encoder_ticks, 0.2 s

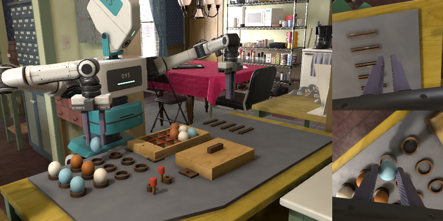R joints 134 71 -119 117 -73 95 -87, 374 -340 92, 0 0 -100, 77 64 0, 40. L joints 121 58 -105 89 106 -101 26, 471 360 138, 0 0 -100, 9 100 0, 16. Torso joints 283. Base. Camera 1308 -964 494, -66 70 -26, 73 68 -3
3571,2855,693,3375,1222,3134,1057,40,3426,2703,849,3060,3254,894,2339,16,283,0,0,2048

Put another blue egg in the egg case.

3595,2780,706,3359,1282,3132,1105,36,3425,2703,849,3059,3253,895,2338,16,283,0,0,2048
